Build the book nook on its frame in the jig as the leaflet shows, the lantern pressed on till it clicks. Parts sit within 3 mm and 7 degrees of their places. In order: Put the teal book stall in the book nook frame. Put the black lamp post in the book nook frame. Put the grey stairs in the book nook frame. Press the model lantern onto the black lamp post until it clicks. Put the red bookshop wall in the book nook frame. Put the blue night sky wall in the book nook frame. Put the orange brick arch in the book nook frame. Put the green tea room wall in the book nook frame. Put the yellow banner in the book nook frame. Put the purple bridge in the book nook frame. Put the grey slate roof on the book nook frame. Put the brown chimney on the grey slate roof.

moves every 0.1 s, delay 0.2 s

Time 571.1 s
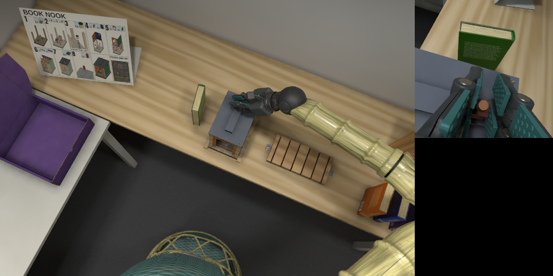C573 R528774367438574528541500591015e644706266

R499501500500500501511
hold
R499501500500500500500
hold
hold
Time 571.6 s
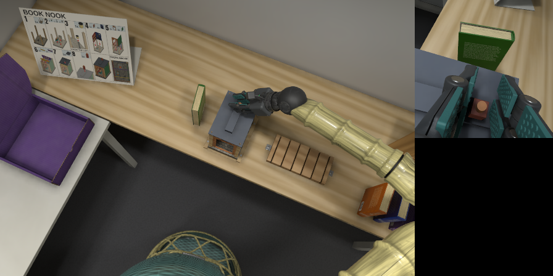C573 R528774367438573528541500591026e644707265

hold
R501498499
R503493498
R505484498
R507476496500500500527e506494491
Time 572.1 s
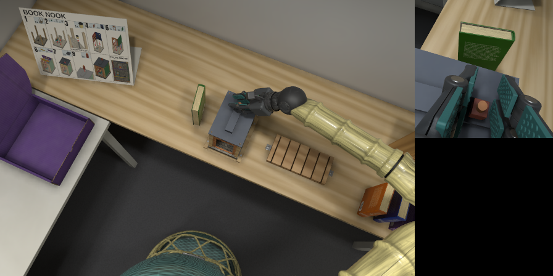C573 R529773367438573528541500591026e645706265

R511469495
R513464495500500500540
R514459495500500500536
R514457493500499500540
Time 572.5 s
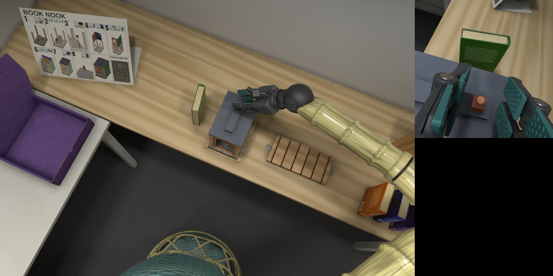C573 R532764365438573528541500591051e647703261

R515456493500499500527
R516456494
R514461494
R511467495
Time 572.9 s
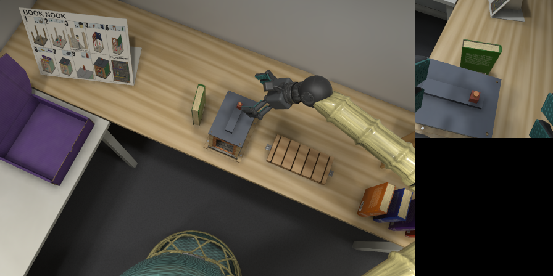C573 R539744362438573528541500591112e651694253

R507477497
R504486499
R501493500
hold
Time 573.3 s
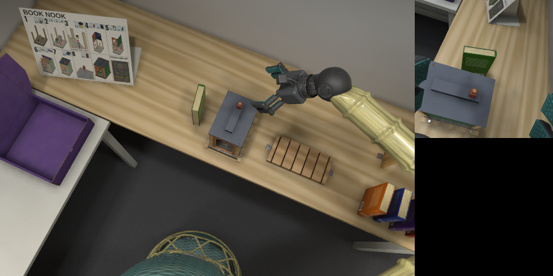C573 R544731360438573528540500591112e653690249

hold
hold
hold
hold
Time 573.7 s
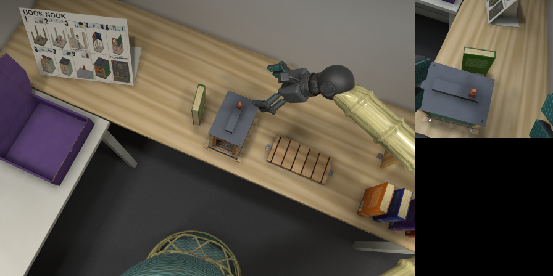C573 R544730360438573528540500591112e653690249

hold
hold
hold
hold
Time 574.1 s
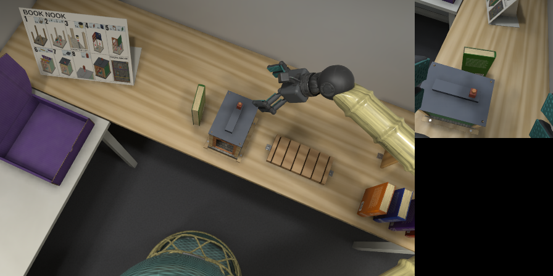C573 R544730360438573528540500592112e653690249

hold
hold
hold
hold
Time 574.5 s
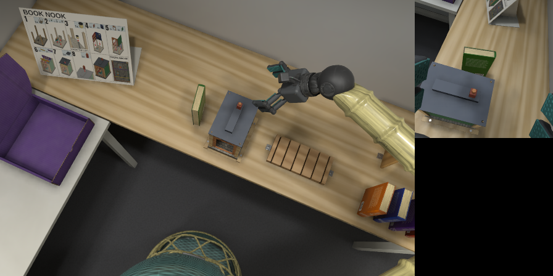C573 R544730360438573528540500592112e653690249

done
